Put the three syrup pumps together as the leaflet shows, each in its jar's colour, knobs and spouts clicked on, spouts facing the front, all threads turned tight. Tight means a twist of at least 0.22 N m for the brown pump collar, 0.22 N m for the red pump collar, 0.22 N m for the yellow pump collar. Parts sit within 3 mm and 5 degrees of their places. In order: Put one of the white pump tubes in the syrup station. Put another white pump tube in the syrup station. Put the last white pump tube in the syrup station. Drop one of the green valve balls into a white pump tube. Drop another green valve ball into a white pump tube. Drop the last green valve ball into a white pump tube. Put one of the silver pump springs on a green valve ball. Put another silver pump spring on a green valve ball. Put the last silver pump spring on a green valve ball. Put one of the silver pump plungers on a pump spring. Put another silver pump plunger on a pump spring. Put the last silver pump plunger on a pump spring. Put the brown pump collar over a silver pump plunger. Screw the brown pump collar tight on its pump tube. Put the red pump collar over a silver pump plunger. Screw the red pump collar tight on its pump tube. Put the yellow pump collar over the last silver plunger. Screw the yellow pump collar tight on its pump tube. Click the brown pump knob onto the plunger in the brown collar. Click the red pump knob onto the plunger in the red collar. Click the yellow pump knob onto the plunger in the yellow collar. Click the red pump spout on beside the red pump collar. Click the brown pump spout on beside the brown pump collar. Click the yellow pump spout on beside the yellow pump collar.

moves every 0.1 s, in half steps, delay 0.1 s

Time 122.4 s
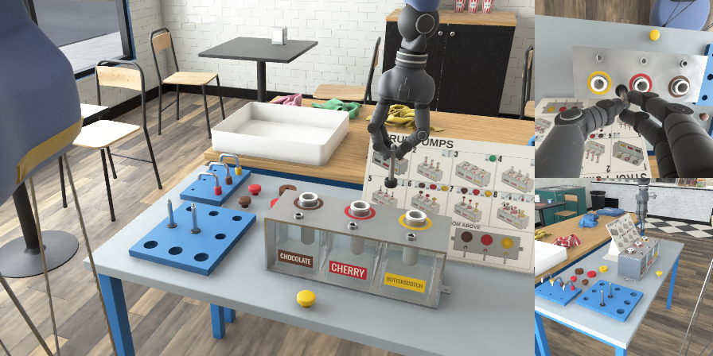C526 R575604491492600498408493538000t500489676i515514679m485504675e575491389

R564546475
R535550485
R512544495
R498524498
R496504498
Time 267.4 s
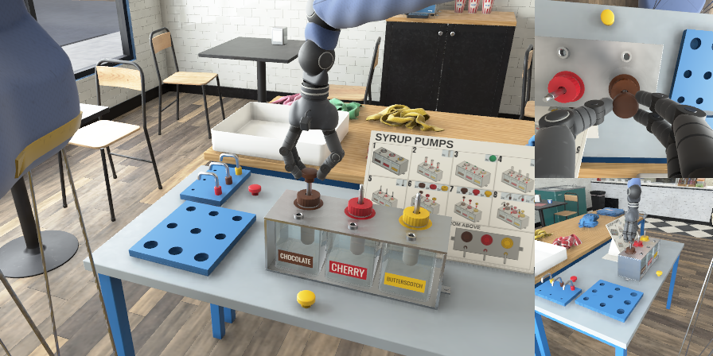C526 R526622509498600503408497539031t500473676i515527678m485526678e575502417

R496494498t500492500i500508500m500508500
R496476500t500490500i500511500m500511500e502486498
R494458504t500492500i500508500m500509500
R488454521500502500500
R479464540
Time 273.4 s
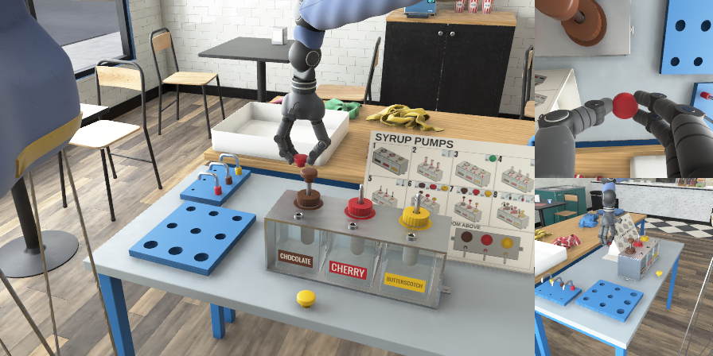C526 R527626539498600504411497545027t500474675i515523677m485524678e571506444

R554450416498496500500
R553452414498496500500
R555454411498496500500
R555458413498496500500
R555464413498496500500
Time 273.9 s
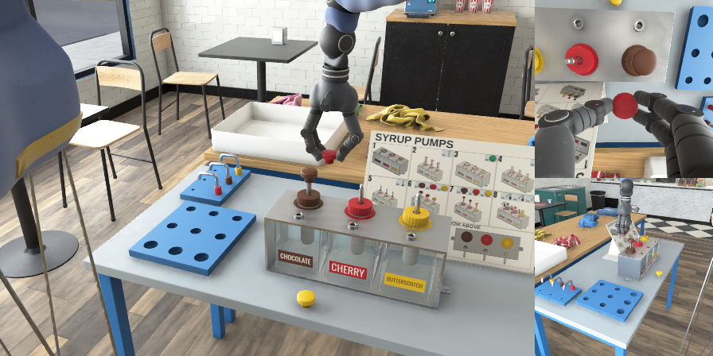C526 R542614516498600503409497541027t500474675i515523677m485524678e576498415

R555470413498496500500
R550488422498496500500
R537506437
R523524460500498500500
R509530481
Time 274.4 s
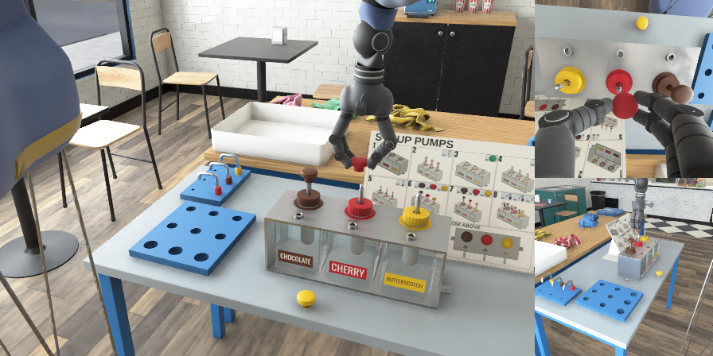C526 R554613498498600503408497539027t500474675i515523677m485524678e575494396

R500520494
hold
hold
hold
R498502498
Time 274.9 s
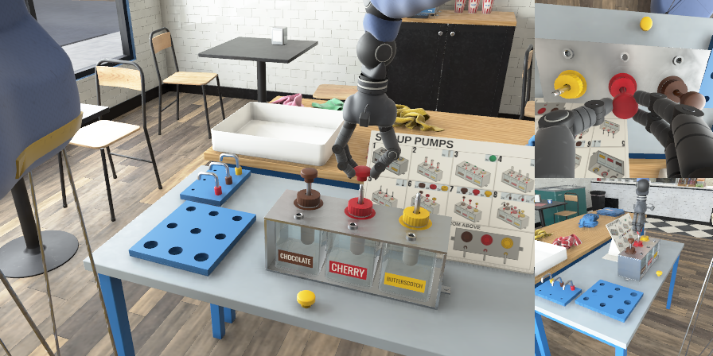C526 R554616497498600503408497538027t500474675i515523677m485524678e575494395

R498508498
R498510498
R498508498
R498508500
R498508500
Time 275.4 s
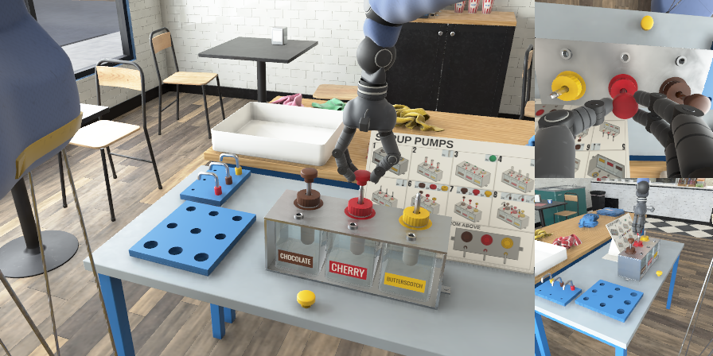C526 R555620497498600503408497538027t500474675i515523677m485524678e575495396

hold
hold
hold
R498504498
R498510498
R496512498
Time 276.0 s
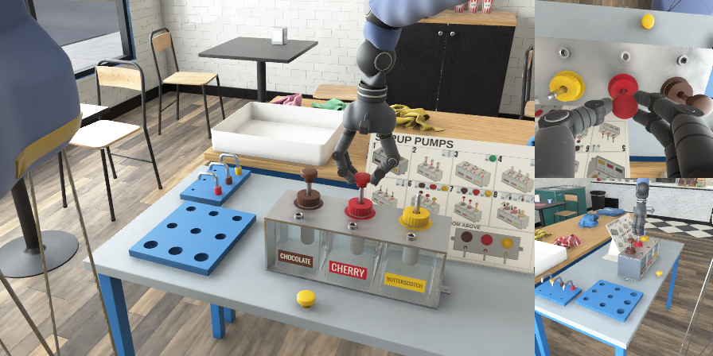C526 R555621497498600503408497538027t500474675i515523677m485524678e576496397

R496512498
R496514496
R498518496
R498518498
hold
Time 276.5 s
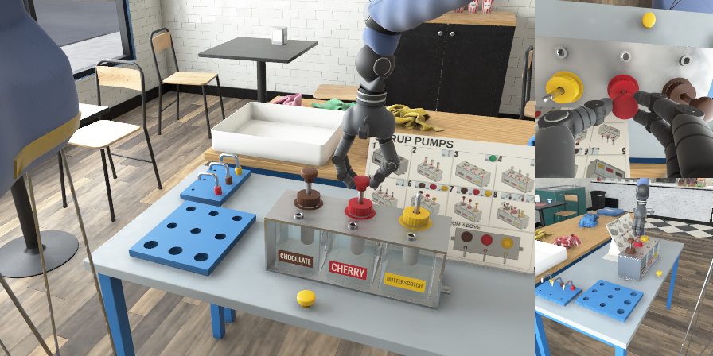C526 R555623497498600503408497538027t500474675i515523677m485523677e576496397

hold
R496506496
R496496496
R496494498
hold
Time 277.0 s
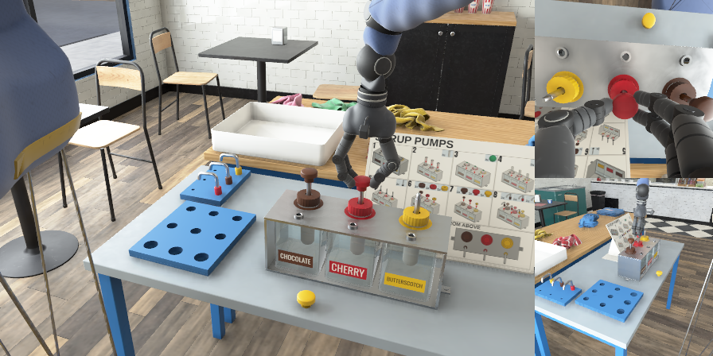C526 R555623497498600503408497538027t500474675i515523677m485524677e576496397

hold
Rt500523491i500481494m500481494
R498494498t500508497i500493498m500493498
R498494498t500499500i500501500m500501500
Rt500498500i500502500m500502500
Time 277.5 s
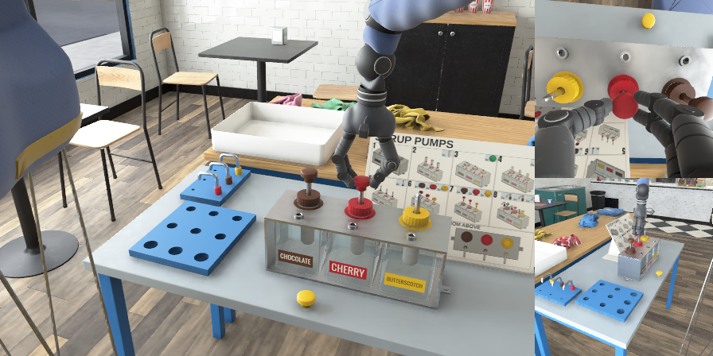C526 R555622497498600503408497538030t500472675i515524678m485525678e576496397

Rt500498500i500503500m500503500
R498492498t500497500i500504500m500503500
R496476498t500488501i500513500m500512500
R491462493t500490501i500511500
R476464478t500494501m500508500
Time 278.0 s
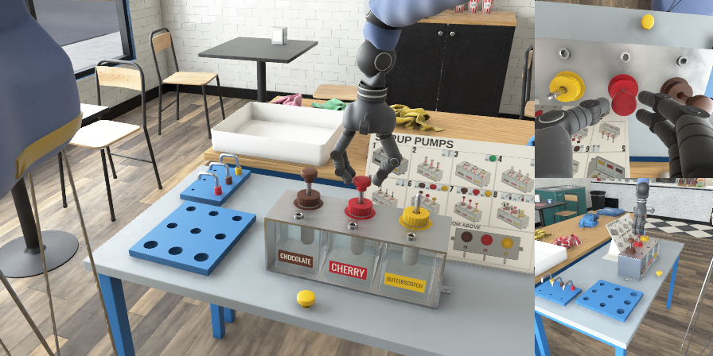C526 R554618497498600503408497538051t500462676i515535678m485535678e575495395

R461480461
R447504444
R435526435
R432540431
R432546431
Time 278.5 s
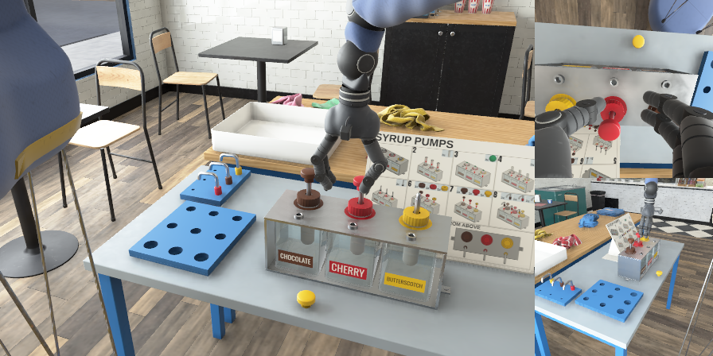C526 R540621482498600503408497539054t500461677i515538678m485538678e574493387

R435554435
R439562439
R445570444
R452578450
R461586461
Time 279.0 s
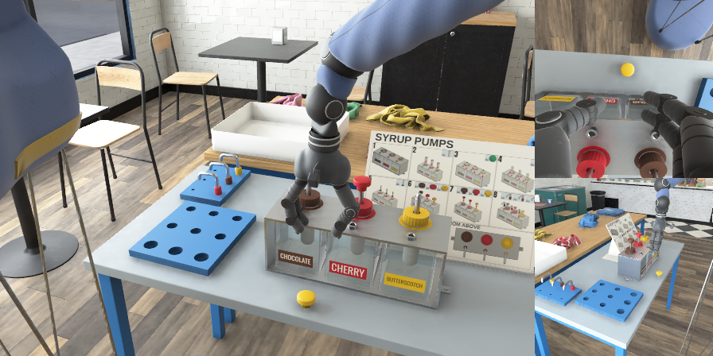C526 R525640467498600502408497539054t500461677i515538678m485538678e574496386

R470592470e505524534
R478592478e503526540
R485594485
R489574489
R496544494
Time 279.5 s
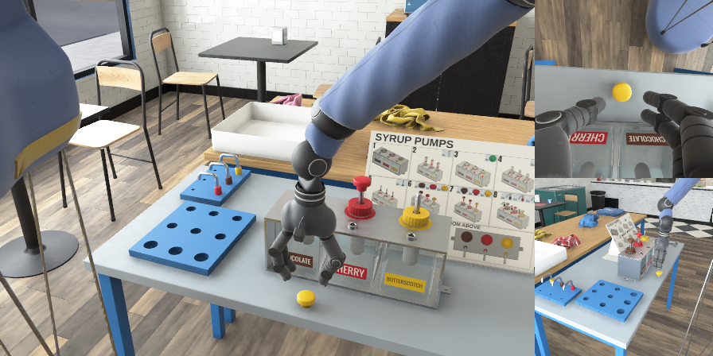C526 R520664462498600502408497539054t500461677i515538678m485538678e575505397

R498520496
hold
hold
hold
hold
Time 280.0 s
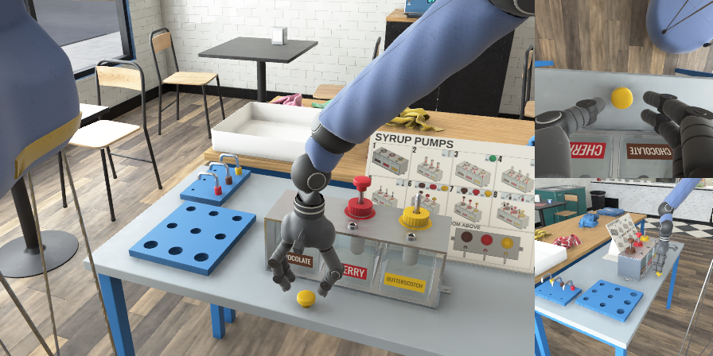C526 R520667461498600503408497539054t500461677i515538678m485538678e575506398

R498498500
R498500502
hold
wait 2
R500506496t500505500i500495500m500495500
R502516496
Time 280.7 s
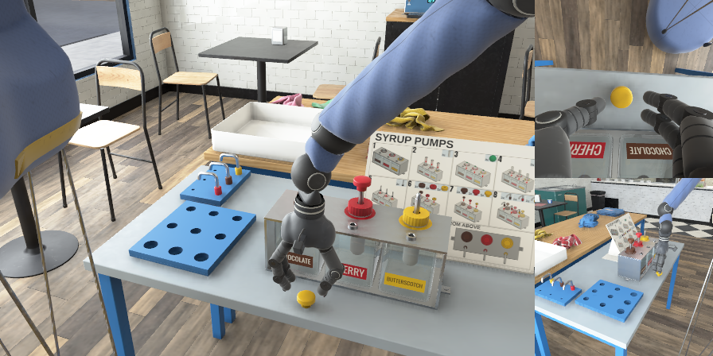C526 R520667462498600503408497539054t500461677i515538678m485538678e575507398

R504524496t500505500i500495500m500495500
R502526496t500505500i500495500m500495500
R500522498t500505500i500495500m500495500
R500514498t500505500i500495500m500495500
R498506498t500505500i500495500m500495500
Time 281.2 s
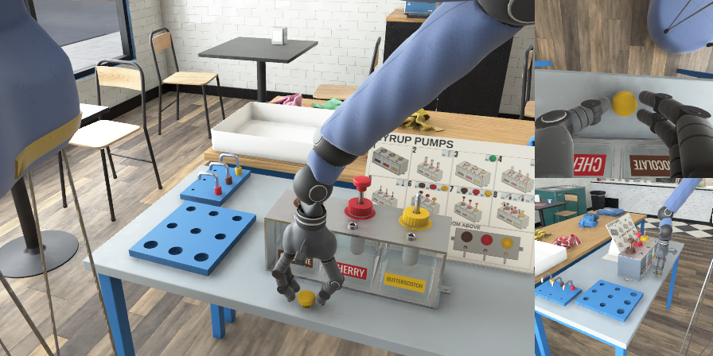C526 R522674461498600503408497539037t500470677i515530678m485530678e574510401

Rt500505500i500495500m500495500
Rt500502500i500495500m500495500
Rt500506498i500496499m500496499
Rt500519493i500487496m500487496
Rt500530486i500479491m500478491
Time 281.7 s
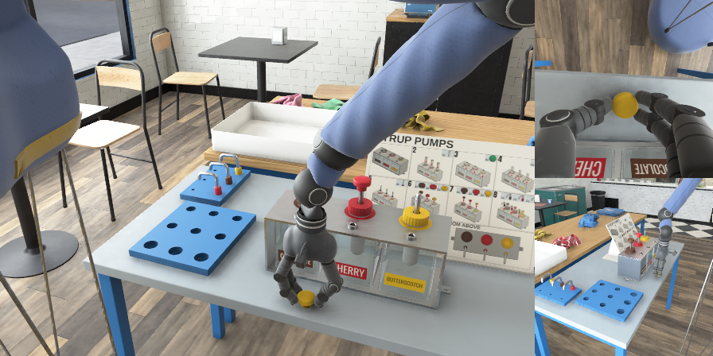C526 R522675461498600503408497539029t500474676i515525678m485526678e574510401

Rt500533484i500476490m500475490
Ri500475490m500474490
R498492500
R498472500
R500448500
R508420501
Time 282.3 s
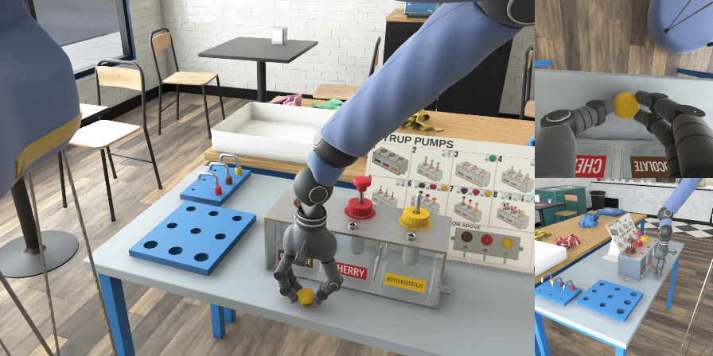C526 R522671461498600503408497538027t500476676i515525677m485525678e575507398

R517402507
R531398514
R544400519
R556406522
R564412525
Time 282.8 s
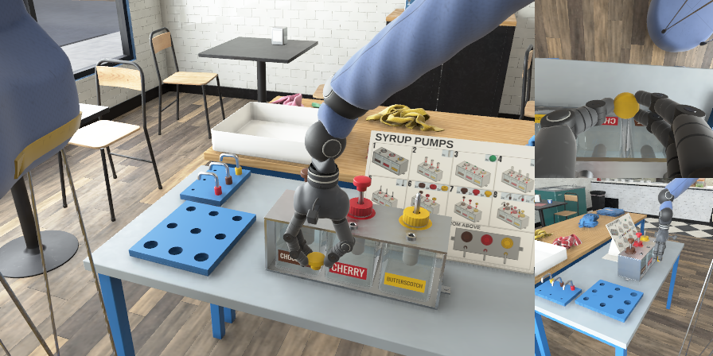C526 R530646464498600503408497538027t500476676i515525677m485525678e574495383

R570420529
R575426530
R581432534
R585436535
R587442533
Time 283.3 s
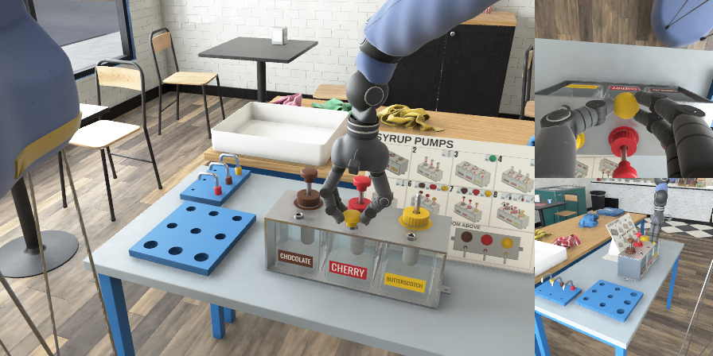C526 R550626473497600503408496538027t500476676i515525677m485525678e572489376

R587444533
R589448535
R589454535
R581470534
R568488527
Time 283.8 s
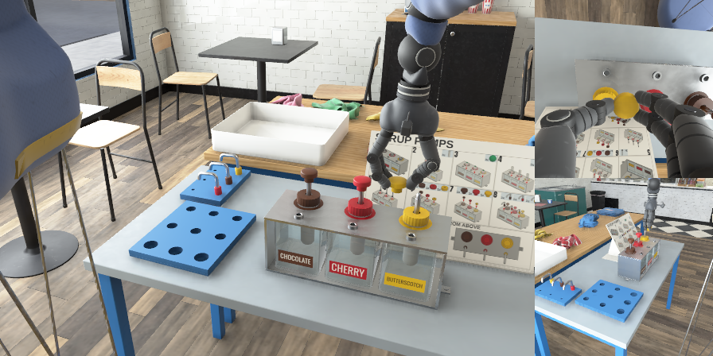C526 R575613482497600503408496538027t500476676i515525677m485525678e573489379

R541508517
R519522507
R504516500
hold
R496496498
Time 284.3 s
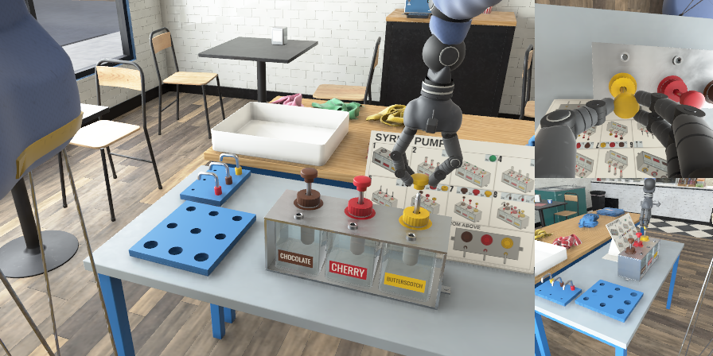C526 R584616485497600503408497538027t500476676i515525677m485525678e574491383

hold
hold
R498504500
R498508498t500531486i500474490m500474489
R498510498
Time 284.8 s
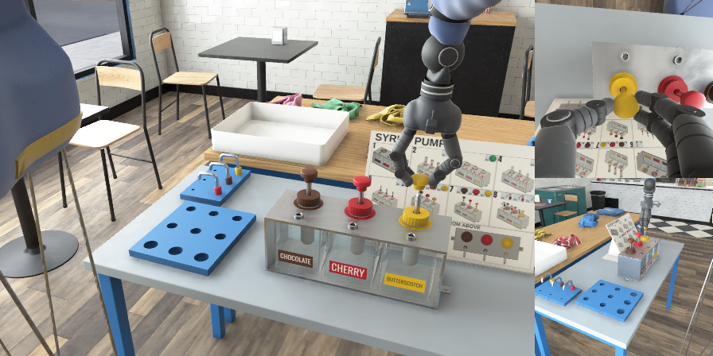C526 R584617485498600503408497538027t500476676i515525677m485525678e574491383

R498508498
R498508498
R498508498
hold
hold
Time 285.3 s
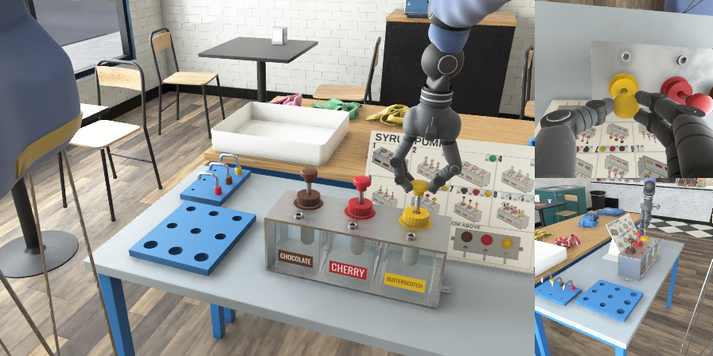C526 R584620485498600503408497538027t500476676i515525677m485525678e574492384

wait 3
R496496498
hold
hold
R498502498
R498510498
R498512498
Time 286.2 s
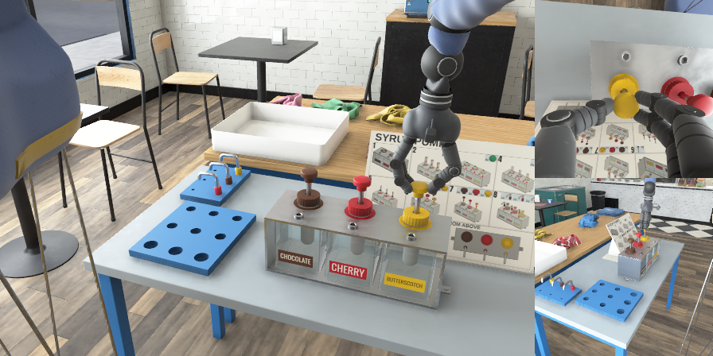C526 R584622485498600503408497538027t500476676i515525677m485525678e574492384

R498512498
R496514498
R496520498
R498520498t500532485i500475491m500475491
hold
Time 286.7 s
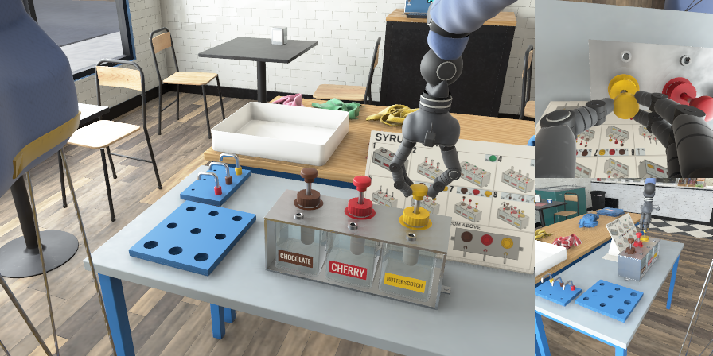C526 R584623485498600503408497538027t500475676i515525677m485525677e574492385

hold
R496506498
R496496498
R496494498
hold
hold
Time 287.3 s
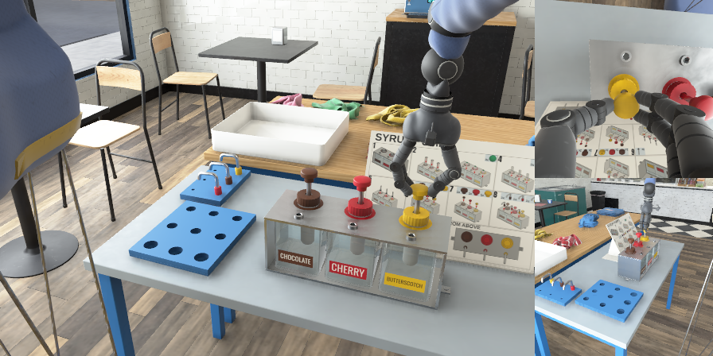C526 R584622485497600503408497538027t500476676i515525677m485525677e574492385

Rt500517494i500487496m500487496
R496494498t500499500i500499500m500499500
Rt500498500i500501500m500501500
Rt500498500i500502500m500502500
Rt500498500i500504500m500504500
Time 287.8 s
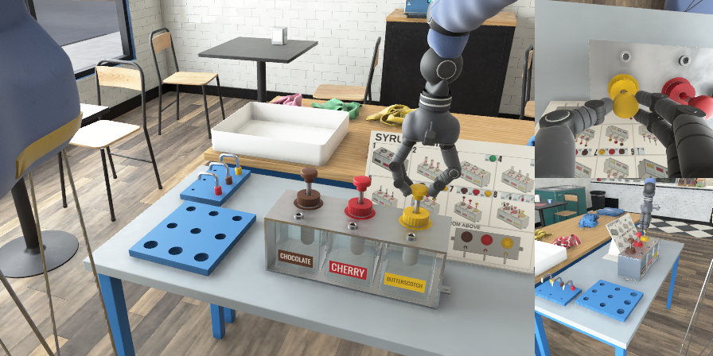C526 R584622485498600503408497538031t500473676i515526678m485527678e574492384

R498492498t500496500i500505500m500505500
R496476500500502500500t500495500i500505500
R490460505500506500500i500503500
R471454518500512500500i500501500
R451458536500520498500
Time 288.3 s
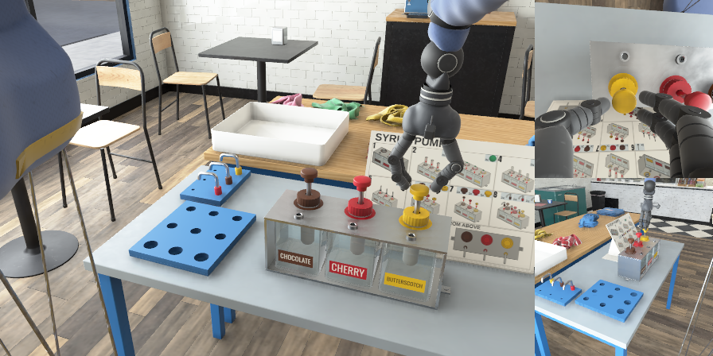C526 R583617486498600503409497541042t500467676i515532678m485532678e574491384

R430472554500524498500
R417486565500528498500
R413496569502530498500
R413502567502530498500
R411506565502528500500
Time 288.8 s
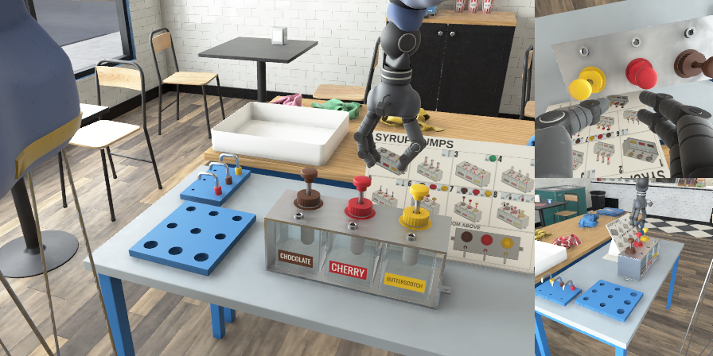C526 R563612502501600504422498563042t500467676i515532678m485532678e576496398

R411506565502528500500e502522580
R413510565502528500500
R413510569502528498500
R413514567500530498500
R413516567500530498500
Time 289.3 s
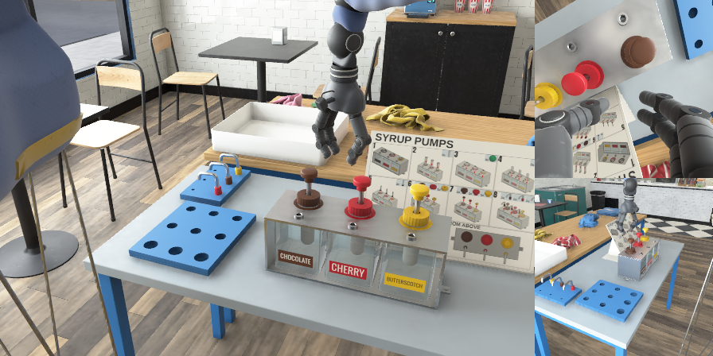C526 R540616521503600505441498581042t500467676i515532678m485532678e575504423

R413516565502530500500e484516598
R413516565502528500500e480494606
R413516565502528498500e475484614
R413518565502528498500e469488615
R415518565502530498500e463490613
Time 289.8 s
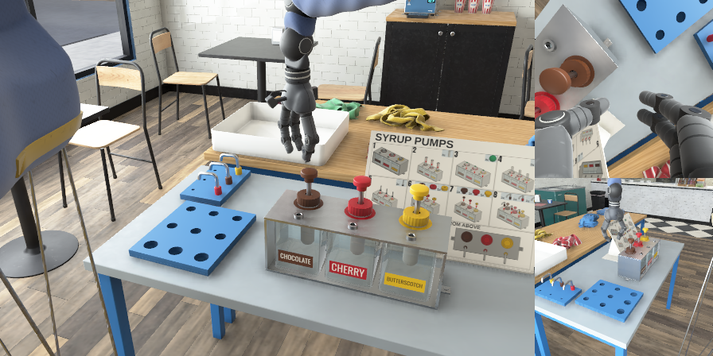C526 R517621539505600504466498594042t500467676i515532678m485532678e568504454

R415520565502530498500e458494610
R415520565504528498500e452506604
R415522565504528498500e446496607
R415524563502528498500e440502605
R415524567502530498500e435520597
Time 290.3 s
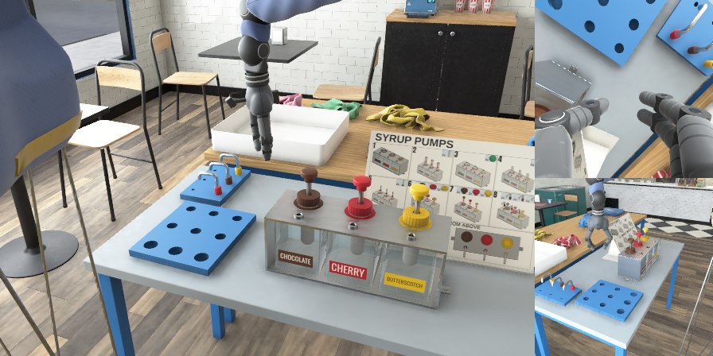C526 R495628557509600504493497600042t500467676i515532678m485532678e554503484

R415530563502530500500e433534588
R417532563502528500500e430538582
R419534563504528498500e428536578
R420542560504528498500
R426550554504528498500
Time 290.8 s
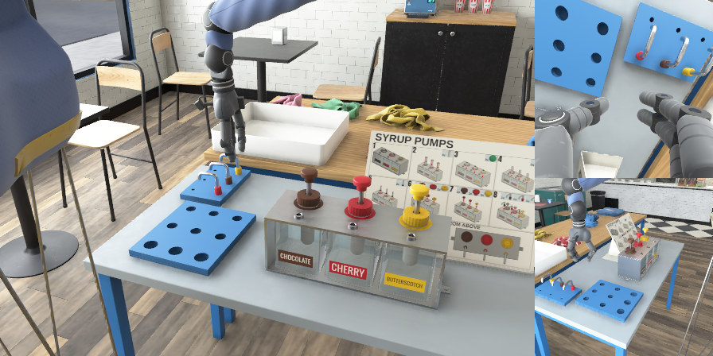C526 R473637575511599502520496598042t500467676i515532678m485532678e534512507

R437554545502526498500
R460550527502518500500
R481540512504512500500
R496522500
hold
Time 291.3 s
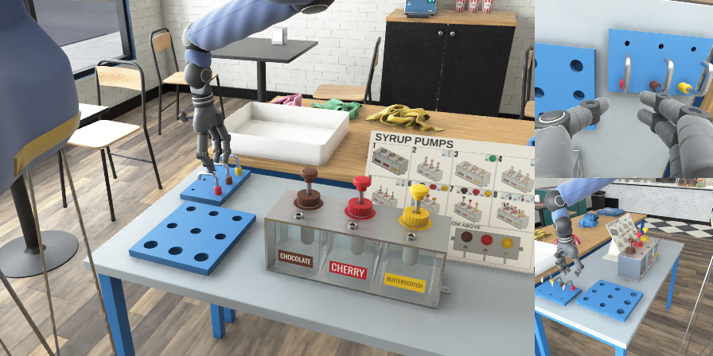C526 R462651584512599501538494592042t500467676i515532678m485532678e523522515

R500496498
hold
R496500500t500503500i500496500m500496500
R494514500t500504500i500495500m500495500e490508505
R494532498t500504500i500495500m500495500e486516505
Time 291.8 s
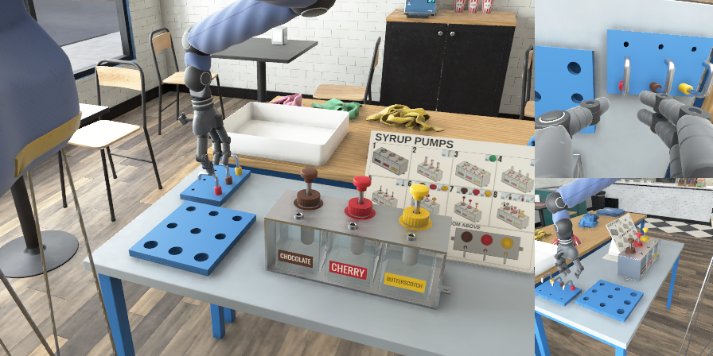C526 R462651584512599502537494593039t500468676i515530678m485530678e522522515

R494546498t500504500i500495500m500495500e484526503
R494552498502498500500t500504500i500495500m500495500
R498552498t500504500i500495500m500495500
R500552496t500504500i500495500m500495500
R500542498t500504500i500495500m500495500
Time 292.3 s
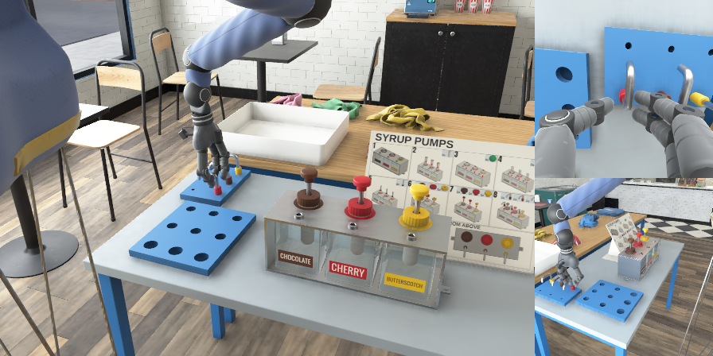C526 R462665584512599502537494593025t500475676i515523678m485523678e519530515

R500530498t500504500i500495500m500495500
R500514498t500504500i500495500m500495500
Rt500504500i500495500m500495500
Rt500504501i500495500m500499500
Rt500504501i500495500
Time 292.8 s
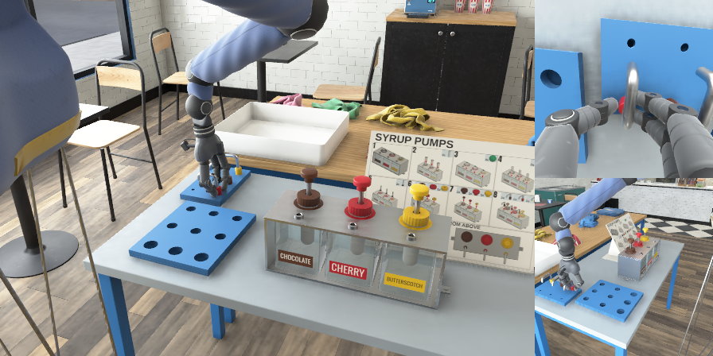C526 R462671584512599502537493593013t500481676i515516678m485517678e518533515

Rt500505498i500496498m500494498
Rt500515492i500487494m500484494
Rt500523488i500481491m500478491
Rt500521490i500484493m500481492
R498496498m500480492
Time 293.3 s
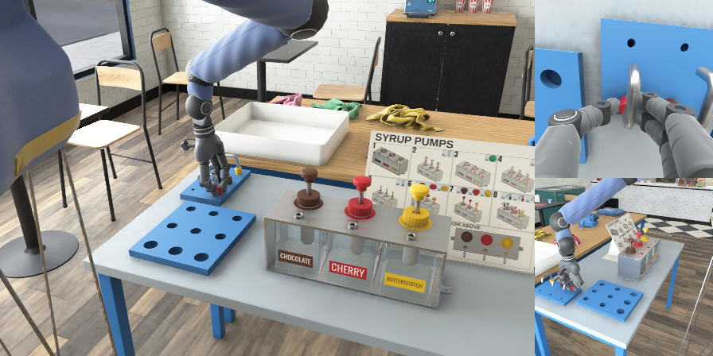C526 R462671584512599503537493593008t500484675i515512677m485516678e518533515

hold
R498492498
R498476498e502484506
R500454498500496500500
R505428492498488500500
R511412481498480500500
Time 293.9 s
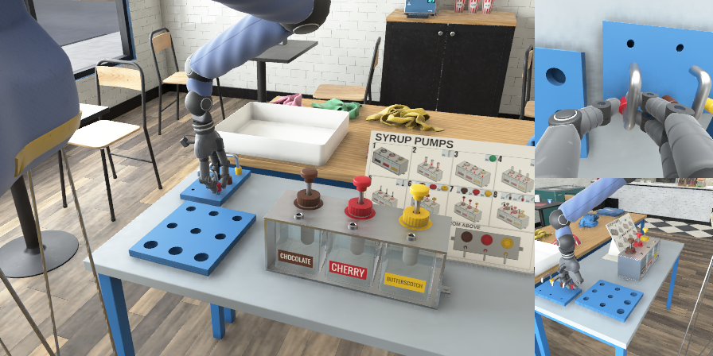C526 R462665584512599503535493594008t500484675i515512677m485515678e521527514

R524406468498474500500t500522489i500484493m500479491e552440476
R537408455498470502500t500525487i500481491m500477489e563436463
R546412444498470502500t500528485i500479490m500474488e570442448
R551420436496470500500t500529484i500478490m500473487e572446440
R555430430496470500500e571452432
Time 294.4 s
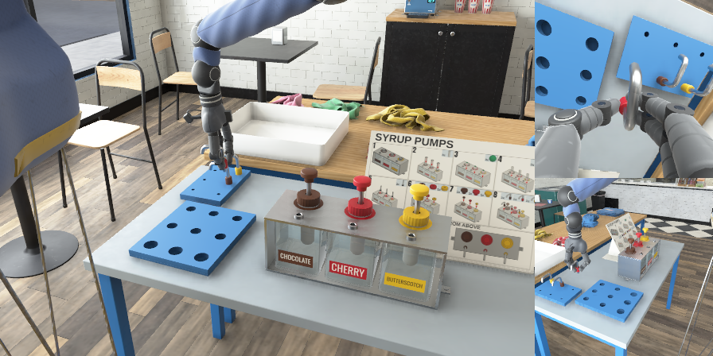C526 R471641573510599505510494599007t500484675i515512677m485515678e539511503

R556436427496470500500e572452424
R560440425498472502500e568460416
R562444423498472502500e567460408
R564450421496470500500
R564452421496470500500
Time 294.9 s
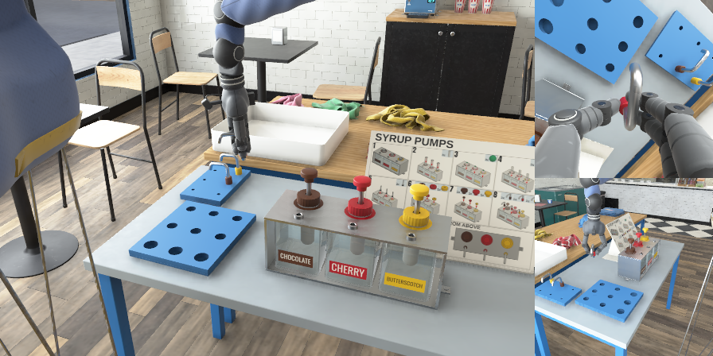C526 R488625553507599507482494598007t500484675i515512677m485515678e558499479

R564456419496470500500
R566456419498470502500
R566460417498470502500
R566462417498472500500e541478378
R566462419498472500500e531476381
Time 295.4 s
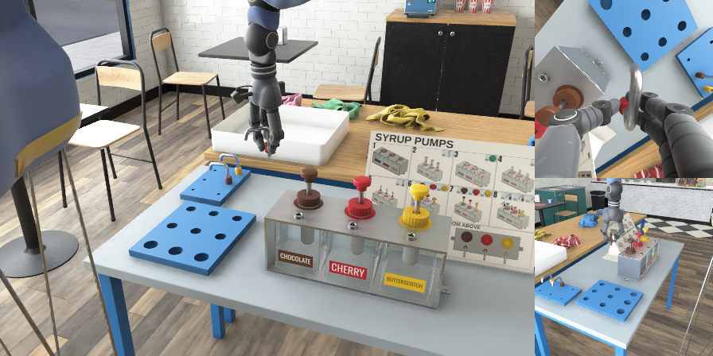C526 R506614531504600507455495589007t500484675i515512677m485515678e571492447

R566466419496470500500
R566470417496470500500
R568474414498470500500
R569480414498470502500
R567488412498472502500
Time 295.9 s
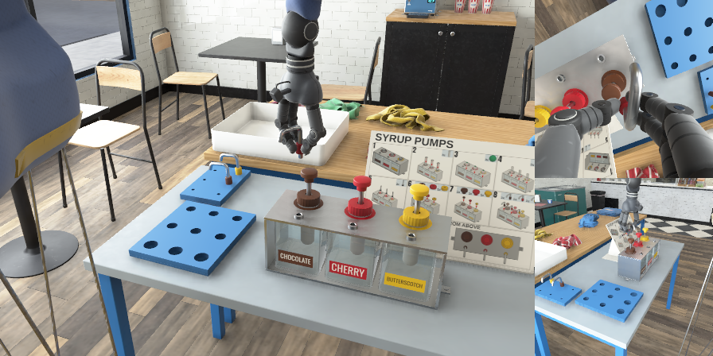C526 R525607508502600507432496573007t500484675i515512677m485515678e576490411

R568500414498472500500
R568512416498470500500
R562532423498470500500
R555554430498470500500
R538574449498472500500
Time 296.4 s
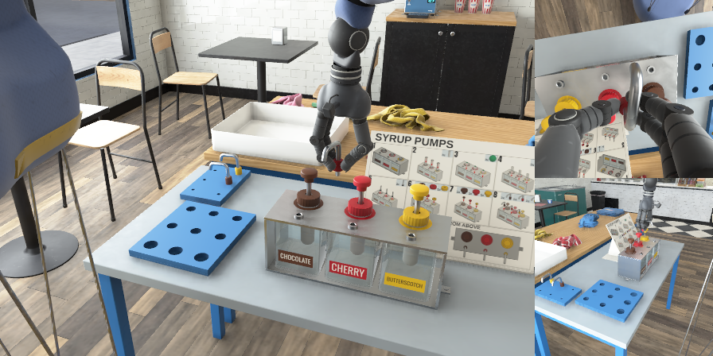C526 R543612486499600506415496552007t500484675i515512677m485515678e574491383

R523584466500474500500
R511572483500480500500
R503548492500488500500
R498522498500494498500
R498504498
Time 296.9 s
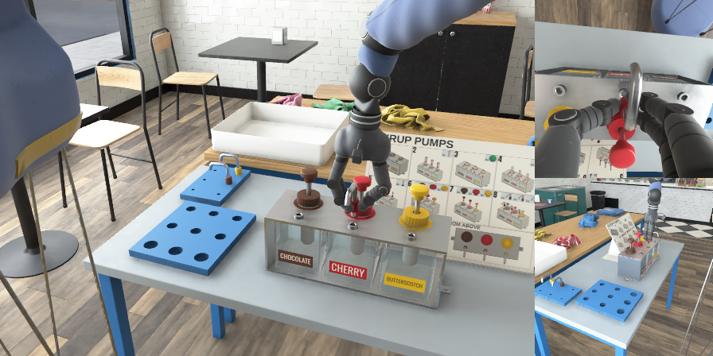C526 R548630480497600504407496536007t500484675i515512677m485515678e574493384

R496496498t500526486i500481491
Rt500521490i500485493m500478490
Rt500519491i500486494m500479491
hold
R498498500t500520491
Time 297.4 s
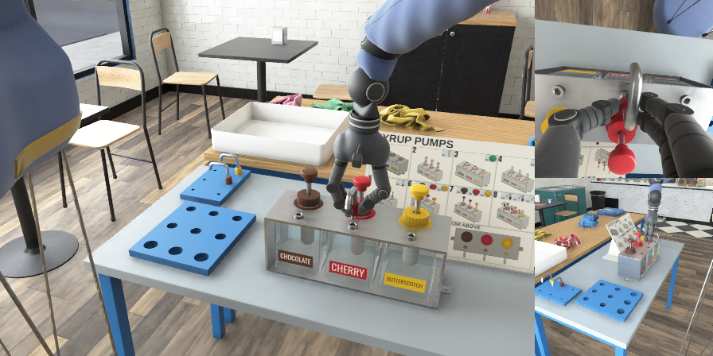C526 R548630480498600504407496535007t500484675i515512677m485515678e574493385

hold
hold
hold
R498502498502500502500
R498508498
